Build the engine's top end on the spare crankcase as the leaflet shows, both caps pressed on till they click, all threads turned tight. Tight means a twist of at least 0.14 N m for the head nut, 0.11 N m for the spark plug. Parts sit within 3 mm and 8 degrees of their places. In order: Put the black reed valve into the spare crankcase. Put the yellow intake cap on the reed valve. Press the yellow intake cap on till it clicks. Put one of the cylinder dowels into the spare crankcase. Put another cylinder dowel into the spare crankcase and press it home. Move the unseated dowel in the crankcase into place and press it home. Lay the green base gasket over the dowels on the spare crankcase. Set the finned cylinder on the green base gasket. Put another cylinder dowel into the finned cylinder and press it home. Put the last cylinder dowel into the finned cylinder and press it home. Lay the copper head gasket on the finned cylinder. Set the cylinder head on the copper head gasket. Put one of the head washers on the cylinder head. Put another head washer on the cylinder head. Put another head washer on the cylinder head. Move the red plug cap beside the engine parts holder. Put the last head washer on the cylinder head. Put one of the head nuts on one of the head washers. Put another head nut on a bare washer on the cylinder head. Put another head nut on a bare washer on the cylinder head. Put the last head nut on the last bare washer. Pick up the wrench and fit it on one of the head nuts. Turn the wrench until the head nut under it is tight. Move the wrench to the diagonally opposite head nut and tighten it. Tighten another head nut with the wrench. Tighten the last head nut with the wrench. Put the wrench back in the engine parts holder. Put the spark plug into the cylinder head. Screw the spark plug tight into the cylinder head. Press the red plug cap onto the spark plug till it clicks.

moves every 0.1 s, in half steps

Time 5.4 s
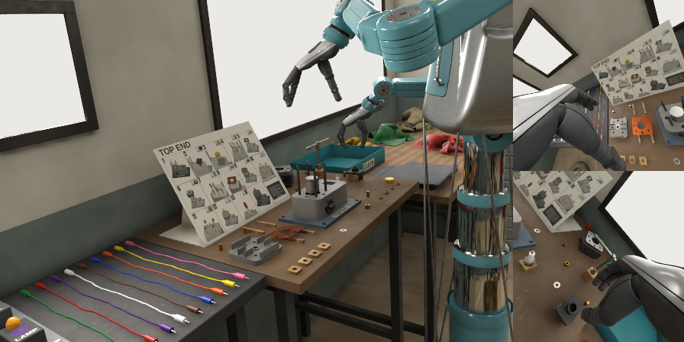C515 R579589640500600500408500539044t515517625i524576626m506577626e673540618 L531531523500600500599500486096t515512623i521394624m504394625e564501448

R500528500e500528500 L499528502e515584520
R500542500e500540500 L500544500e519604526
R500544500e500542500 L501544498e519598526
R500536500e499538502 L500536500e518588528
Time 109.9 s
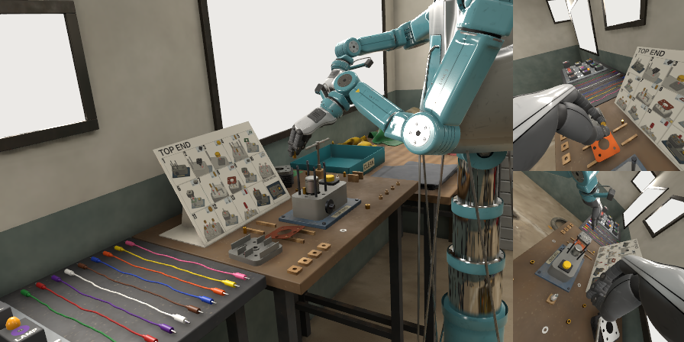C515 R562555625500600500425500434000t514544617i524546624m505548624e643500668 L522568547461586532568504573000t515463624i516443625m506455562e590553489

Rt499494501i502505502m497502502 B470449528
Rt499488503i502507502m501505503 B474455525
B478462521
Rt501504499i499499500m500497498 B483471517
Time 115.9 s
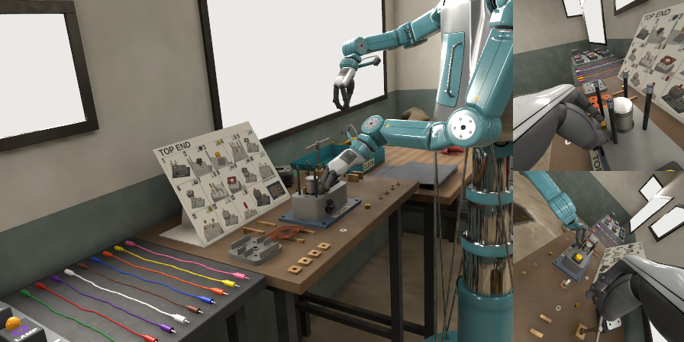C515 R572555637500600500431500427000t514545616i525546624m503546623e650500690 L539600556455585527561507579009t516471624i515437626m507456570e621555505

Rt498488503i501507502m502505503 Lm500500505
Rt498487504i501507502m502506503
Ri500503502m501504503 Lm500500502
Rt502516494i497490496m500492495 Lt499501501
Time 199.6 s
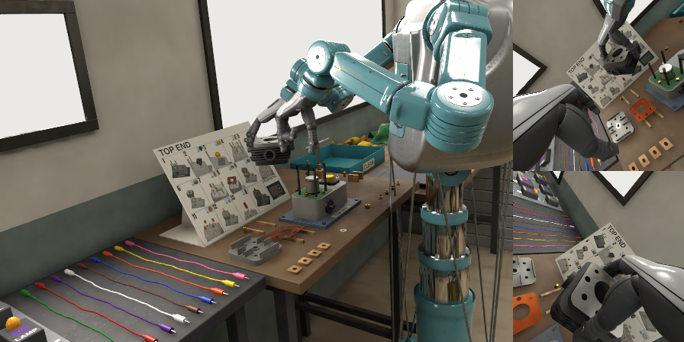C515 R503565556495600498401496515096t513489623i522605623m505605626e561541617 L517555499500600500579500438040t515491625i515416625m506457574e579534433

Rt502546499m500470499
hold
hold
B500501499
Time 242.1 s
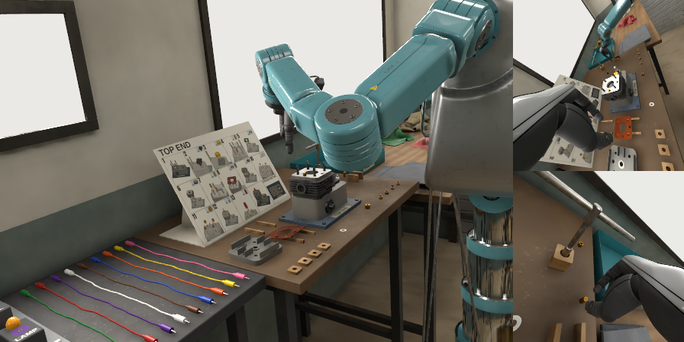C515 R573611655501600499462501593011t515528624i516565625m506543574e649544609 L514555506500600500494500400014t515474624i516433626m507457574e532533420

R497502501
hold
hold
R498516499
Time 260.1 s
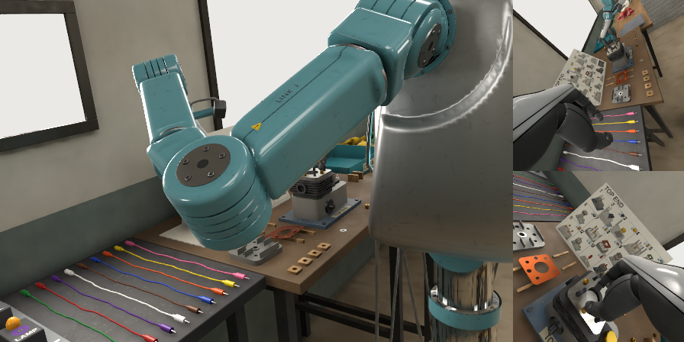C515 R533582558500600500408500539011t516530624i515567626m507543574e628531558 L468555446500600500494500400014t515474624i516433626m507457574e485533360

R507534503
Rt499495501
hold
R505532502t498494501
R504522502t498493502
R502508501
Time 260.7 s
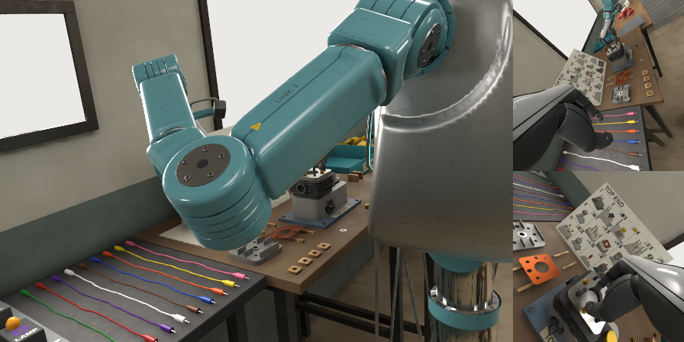C515 R533583558500600500408500539011t516529624i515567626m507543574e628532558 L468555446500600500494500400014t515474624i516433626m507457574e485533360

R499492502t498493502
R500476500t498493501
R498466499t500498500
R499472497t501502499
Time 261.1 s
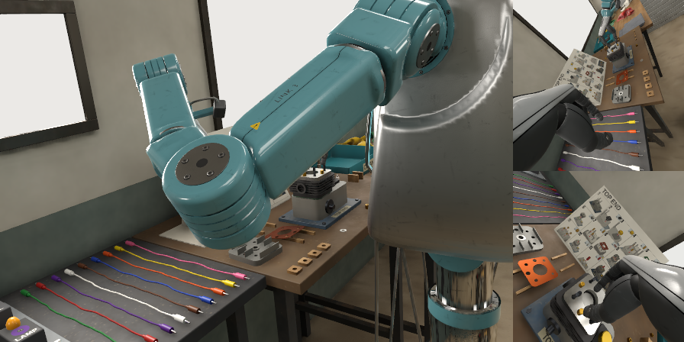C515 R533578558500600500408500539018t514523625i515567626m507543574e628530559 L467554446500600500494500400014t515474624i516433626m507457574e485533361

R500484500t501504499
hold
hold
hold
R498490499
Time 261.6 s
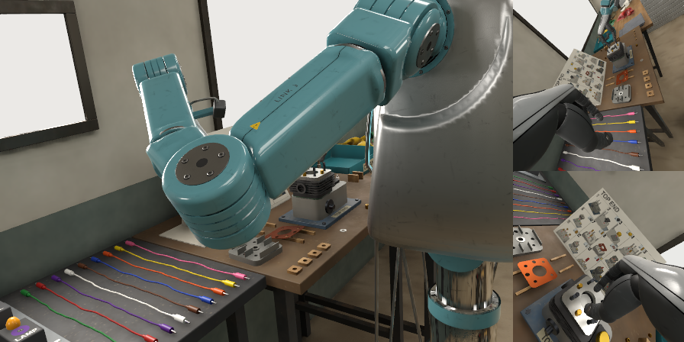C515 R533576558500600500408500539014t515526624i515567626m507543574e628529559 L467555446500600500494500400014t515474624i516433626m507457574e485533360

R498480499
R500482500
hold
hold
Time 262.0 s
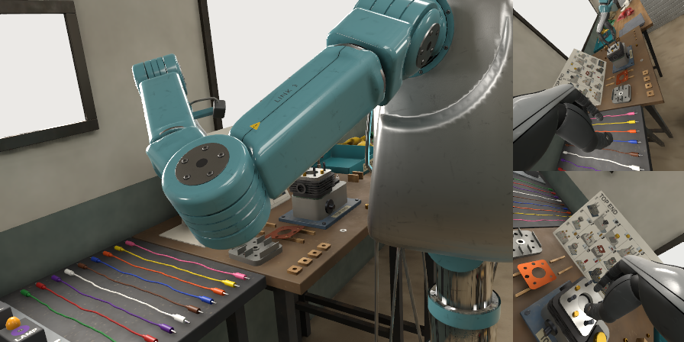C515 R533573558500600500408500539014t515526624i515567626m507543574e628529560 L467555447500600500494500400014t515474624i516433626m507457574e485533360

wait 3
Rt500496501i499506501
Rt500485502i499518502
Rt500472501i499530500
Rt501468498i501531497
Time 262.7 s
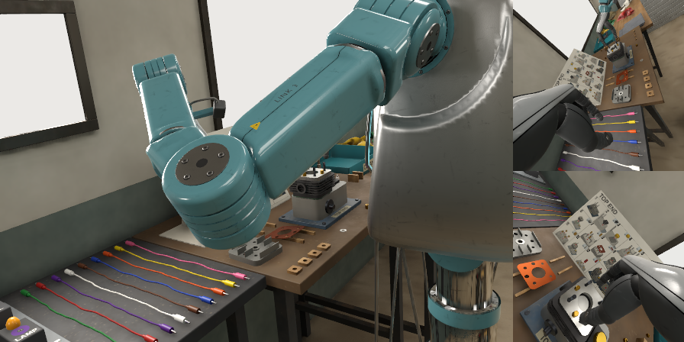C515 R533573558500600500408500539046t515506626i514591627m507543574e628529560 L467555447500600500494500400014t515474624i516433626m507457574e485533360

Rt501476497
hold
Ri500503499
hold
R498502499t500502501i500497501
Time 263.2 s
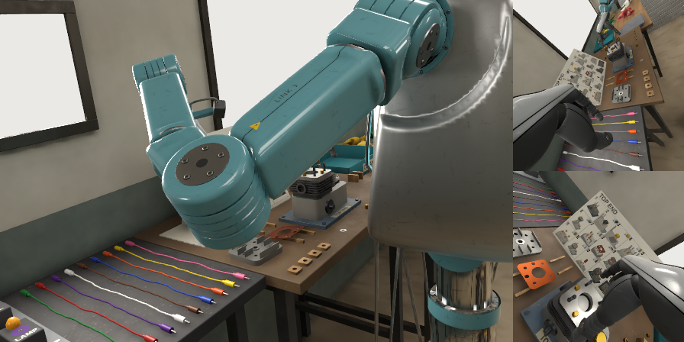C515 R533573558500600500408500539071t515488623i515605624m507543574e628529560 L467555447500600500494500400014t515474624i516433626m507457574e485533360

R491512490498504499500t500507501i500492501
R483524475495508498500t500511501i500489501
R470538458490512498500t500513501i500488499
R462548448486516496500i500487491
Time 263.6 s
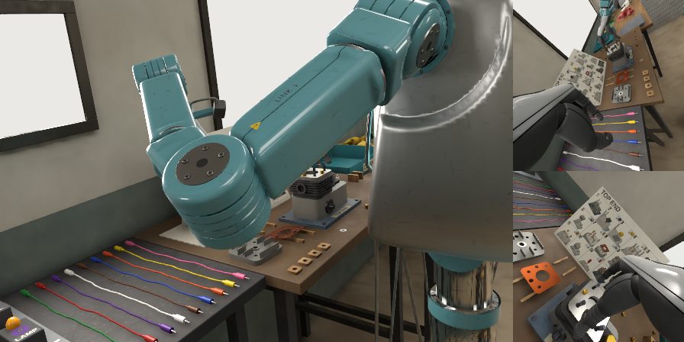C515 R529578553501600496410503544055t515498626i515593625m507543574e623533558 L467555447500600500494500400014t515474624i516433626m507457574e485533360

R457558439485518495500i500486484
R455562434485520495500t500501497i501489484
R452564431485520495500t500504493i501490491
R453564433485520495500t500509486i501497497e439544460
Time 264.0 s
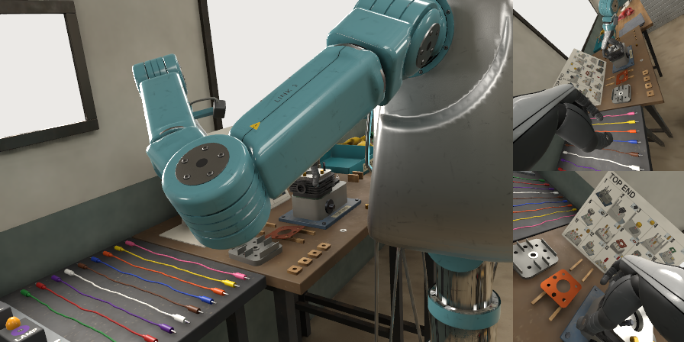C515 R520591539503599484417512555040t516505623i516576608m507543574e610544551 L467555447500600500494500400014t515474624i516433626m507457574e485533360

R460564443485520495500t500511484i500496500
R469566456486516496500t500511488i500497500
R479566469492510499500t501510494
R487562479t500505500i502492498m500500499
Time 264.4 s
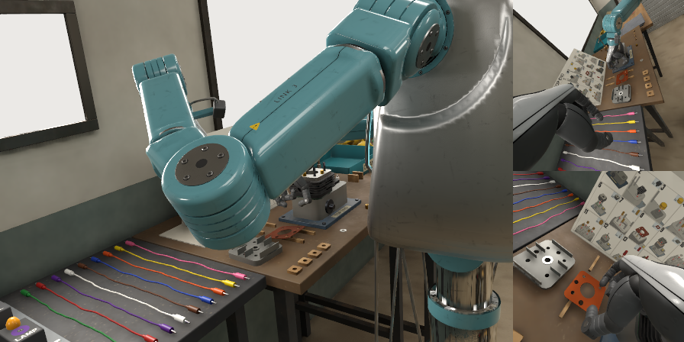C515 R513603530504597475424519562025t516518608i517572608m507543574e602552543 L467555447500600500494500400014t515474624i516433626m507457574e485533361

R493552490t500500499i500499500m500500501
R499540497t500501498i500498499m499500500
R500522500t501512495i501491496m500500498
Rt500500499i499502501m500500501
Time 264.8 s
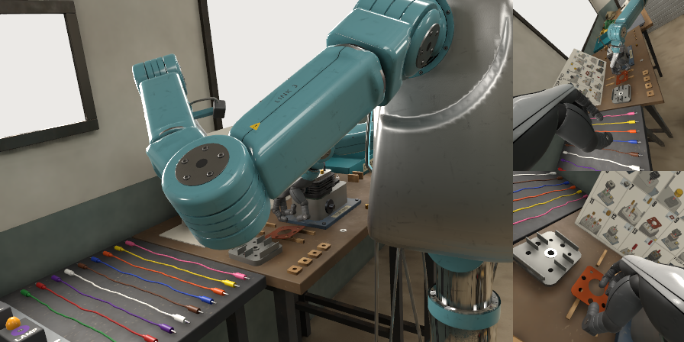C515 R512613528504597475425519563016t516524605i518567606m506543573e601554540 L467555447500600500494500400014t515474624i516433626m507457574e485533360

Rt500499501i499504502m500500501
hold
hold
R502516501
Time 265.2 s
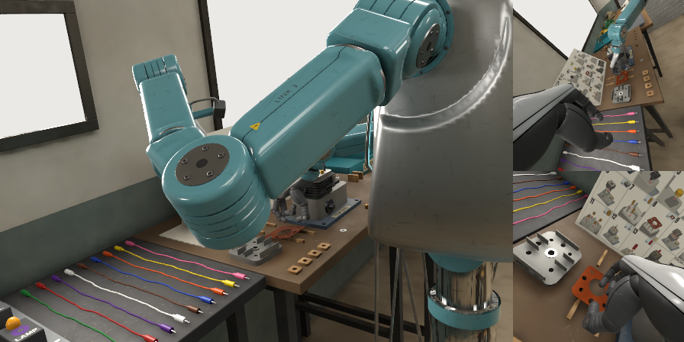C515 R512613528503597475425519563019t516523606i517570608m506543574e601554540 L467555446500600500494500400014t515474624i516433626m507457574e485533360

R502530501
R500532500
R500524500
R500518500
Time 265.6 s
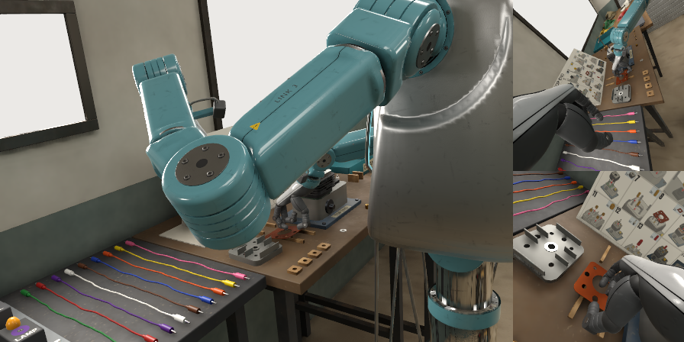C515 R512619528504597475425519563019t516523606i517570608m506543574e601556538 L467555446500600500494500400014t515474624i516433626m507457574e485533360

R500514500
R500508500
R500504500501500498500
hold
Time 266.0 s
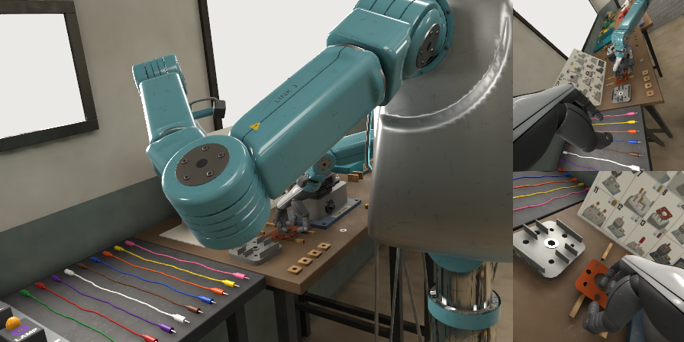C515 R512621528504597475425519563019t516523606i517570608m506543574e601556538 L467555447500600500494500400014t515474624i516433626m507457574e485533361

R500500500
hold
Rt501505500i501495500
Rt501510500
Rt501510500i501495500
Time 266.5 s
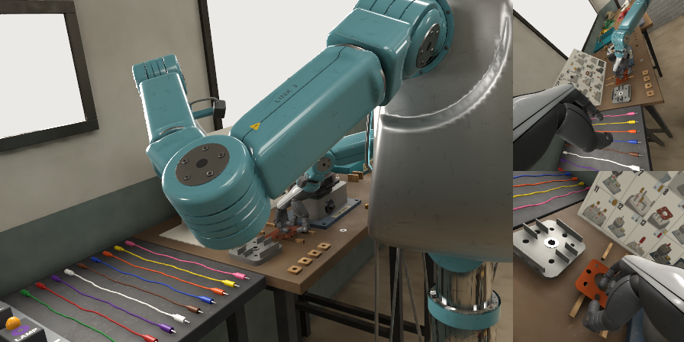C515 R512621528504597475425520563013t517527607i517567608m506543574e600556537 L467555447500600500494500400014t515474624i516433626m507457574e485533360

Rt500503500i500495500
Rt500496500i500499500
Rt500496499i500497499m500500499
Rt500498498i501498498m500500497
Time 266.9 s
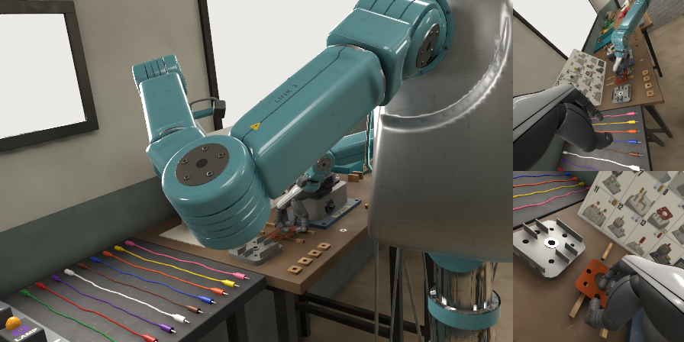C515 R512621528504597475425520563011t517528607i518564608m506543574e600556537 L467555447500600500494500400014t515474624i516433626m507457574e485533360

Rt500502499i501496499
Rm500500497
Rm500500497
Rt500503499i500496499m500500497
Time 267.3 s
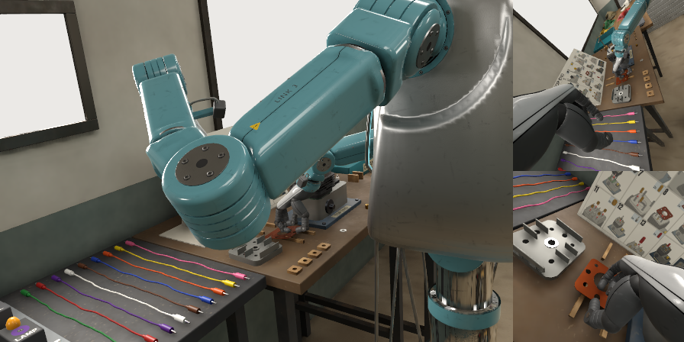C515 R512621528504597475425520563010t517528607i518563608m506543570e600556537 L467555446500600500494500400014t515474624i516433626m507457574e485533360

Rm500500497
Rm500500497
hold
hold
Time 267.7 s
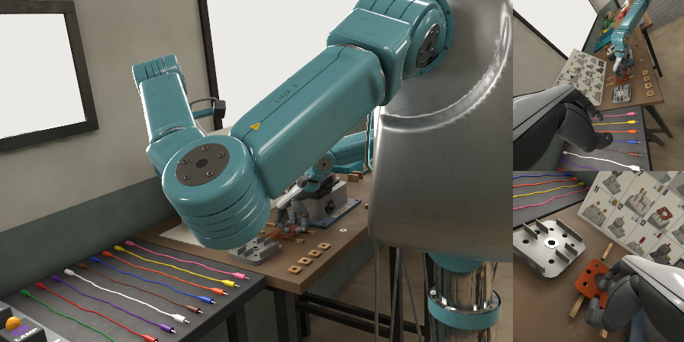C515 R512621528504597475425520563009t517529607i518563608m506543567e600556537 L467555446500600500494500400014t515474624i516433626m507457574e485533360

R500494500
R500484500m500501499
R500476500
R500468500e502488516
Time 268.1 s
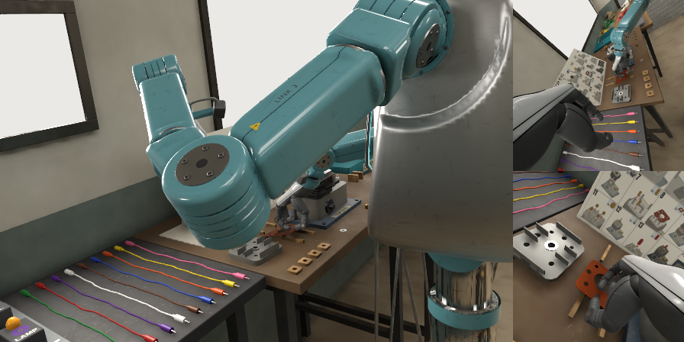C515 R512618528504597475425520563009t517529607i518563608m506544566e601556538 L467555447500600500494500400014t515474624i516433626m507457574e485533360

R500450500e502482521
R499428502
R497408501
R500396500
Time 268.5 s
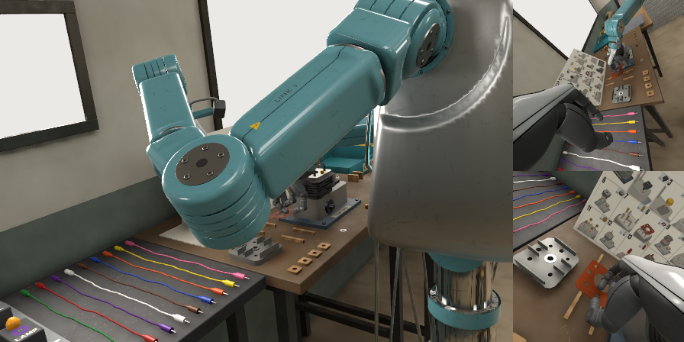C515 R512604528504597475425519563009t517530607i518563608m506544565e601552543 L467555447500600500494500400014t515474624i516433626m507457574e485533360

R502392501
R506396507500500500500
R519412521501500503500e510466533
R533434539504498506500e536466538
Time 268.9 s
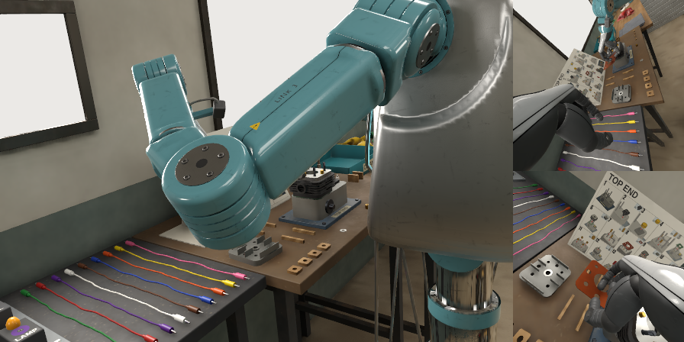C515 R514583530503597476425518563009t517530607i518563608m506544565e600545549 L467555446500600500494500400014t515474624i516433626m507457574e485533360

R550460559507498510500
R563478574509498510500
R572492580509498510500
R570494579509498510500
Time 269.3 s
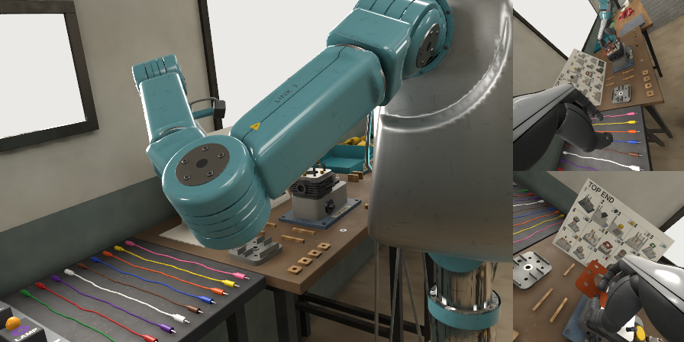C515 R524577542497598480423510563009t517530607i518563608m506544565e618539555 L467555447500600500494500400014t515474624i516433626m507457574e485533360

R559498570509498510500
R546502555507498510500
R528512534
R516522518
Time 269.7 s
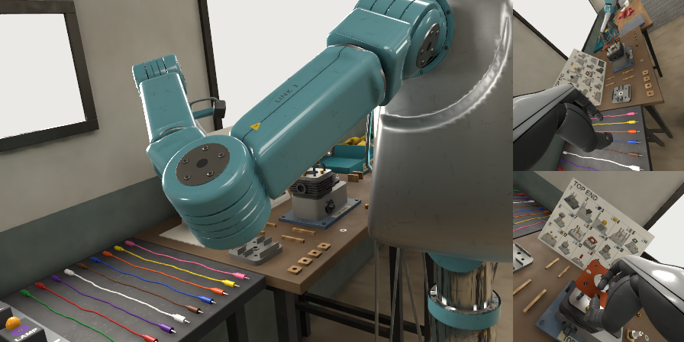C515 R536577556490598486422501562009t517530607i518563608m506544565e633533557 L467555447500600500494500400014t515474624i516433626m507457574e485533360

R506518507502500501500
hold
hold
hold
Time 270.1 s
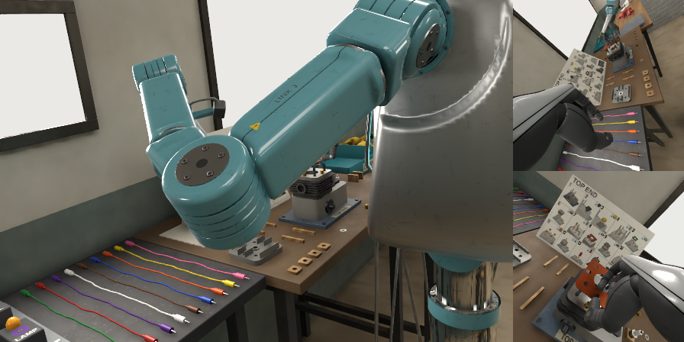C515 R537580557490599486421500562009t517530607i518563608m506544565e634533556 L467555447500600500494500400014t515474624i516433626m507457574e485533360

R502510496508498501500
R502520496514496504500
R502516496
R501506498504498502500
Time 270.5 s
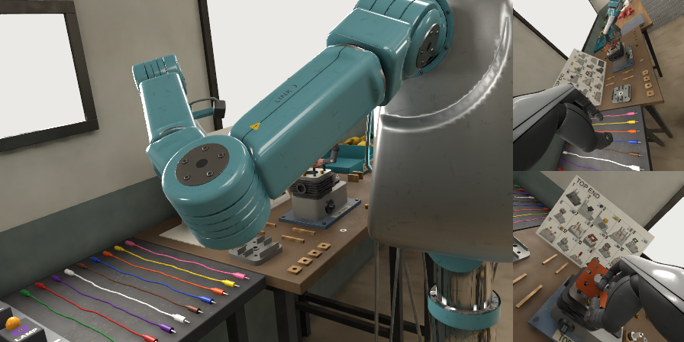C515 R537582556488599492420496560009t517530607i518563608m506544565e635534555 L467555446500600500494500400014t515474624i516433626m507457574e485533360

hold
hold
hold
R499500502
R500504504
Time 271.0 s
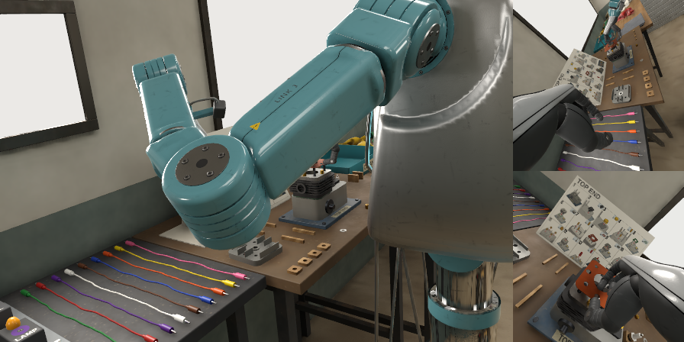C515 R537582557488599492420495560009t517530607i518563608m506544565e635534555 L467555447500600500494500400014t515474624i516433626m507457574e485533360

R499506502
R500508500
hold
hold
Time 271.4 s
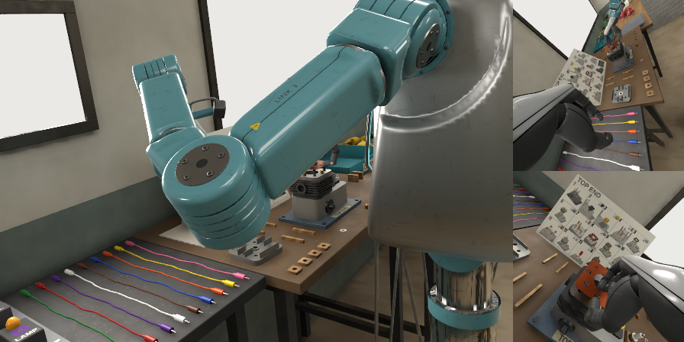C515 R537584557488599492420495560009t517530607i518563608m506544565e635535555 L467555447500600500494500400014t515474624i516433626m507457574e485533360

hold
R502510501
R502520501
R500516500
R500506500
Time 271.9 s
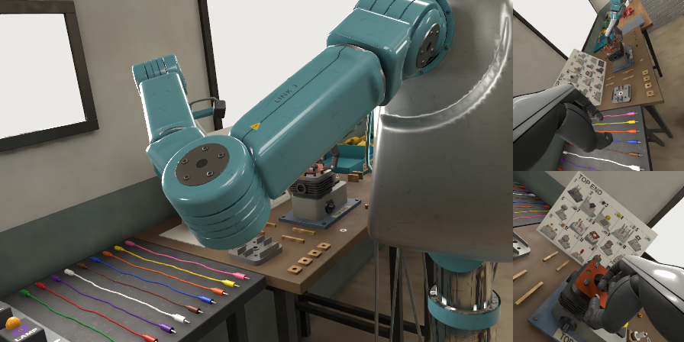C515 R537586557488599492420495560009t518530607i518563608m506544565e635536554 L467555447500600500494500400014t515474624i516433626m507457574e485533360

hold
hold
hold
R500504500
R498508499
